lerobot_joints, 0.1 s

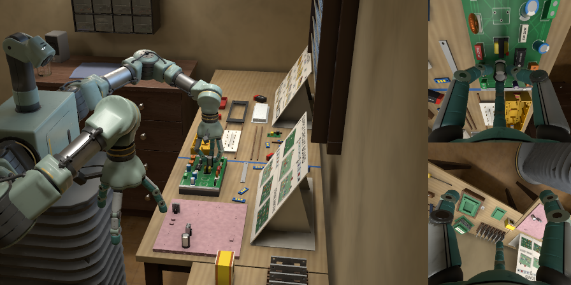R joints 119 60 -85 111 -123 146 89, 386 -319 318, 0 0 -100, 0 100 0, 142, tips 0 -82 147, 71 41 147, -71 41 147. L joints 105 67 -119 98 -112 89 -149, 458 440 57, 0 -1 -100, -88 -48 0, 27, tips 0 21 147, 19 -11 147, -19 -11 147. Torso joints 293. Base. Camera 708 -1236 984, -12 88 -46, 99 14 0
{"right_j1.pos": 119.0, "right_j2.pos": 59.8, "right_j3.pos": -84.8, "right_j4.pos": 111.2, "right_j5.pos": -122.7, "right_j6.pos": 146.3, "right_j7.pos": 88.5, "right_grip.pos": 100, "right_thumb_x.pos": 0.0, "right_thumb_y.pos": -81.8, "right_thumb_z.pos": 146.7, "right_index_x.pos": 70.7, "right_index_y.pos": 40.8, "right_index_z.pos": 146.7, "right_middle_x.pos": -70.7, "right_middle_y.pos": 40.8, "right_middle_z.pos": 146.7, "left_j1.pos": 105.5, "left_j2.pos": 67.3, "left_j3.pos": -118.8, "left_j4.pos": 97.8, "left_j5.pos": -111.7, "left_j6.pos": 88.6, "left_j7.pos": -149.0, "left_grip.pos": 19, "left_thumb_x.pos": 0.0, "left_thumb_y.pos": 21.3, "left_thumb_z.pos": 146.9, "left_index_x.pos": 18.6, "left_index_y.pos": -11.2, "left_index_z.pos": 146.9, "left_middle_x.pos": -19.0, "left_middle_y.pos": -10.6, "left_middle_z.pos": 147.0, "t1.pos": 293.0, "forward.pos": 0.0, "left.pos": 0.0, "turn_left.pos": 0.0}

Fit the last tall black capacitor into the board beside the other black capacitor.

{"right_j1.pos": 119.0, "right_j2.pos": 59.8, "right_j3.pos": -84.8, "right_j4.pos": 111.3, "right_j5.pos": -122.7, "right_j6.pos": 146.3, "right_j7.pos": 88.5, "right_grip.pos": 100, "right_thumb_x.pos": 0.0, "right_thumb_y.pos": -81.8, "right_thumb_z.pos": 146.7, "right_index_x.pos": 70.7, "right_index_y.pos": 40.8, "right_index_z.pos": 146.8, "right_middle_x.pos": -70.7, "right_middle_y.pos": 40.8, "right_middle_z.pos": 146.8, "left_j1.pos": 106.9, "left_j2.pos": 67.5, "left_j3.pos": -118.8, "left_j4.pos": 98.0, "left_j5.pos": -111.7, "left_j6.pos": 90.3, "left_j7.pos": -149.8, "left_grip.pos": 19, "left_thumb_x.pos": 0.0, "left_thumb_y.pos": 22.1, "left_thumb_z.pos": 146.9, "left_index_x.pos": 18.8, "left_index_y.pos": -11.1, "left_index_z.pos": 146.9, "left_middle_x.pos": -19.3, "left_middle_y.pos": -10.8, "left_middle_z.pos": 147.0, "t1.pos": 293.0, "forward.pos": 0.1, "left.pos": -0.1, "turn_left.pos": 0.0}
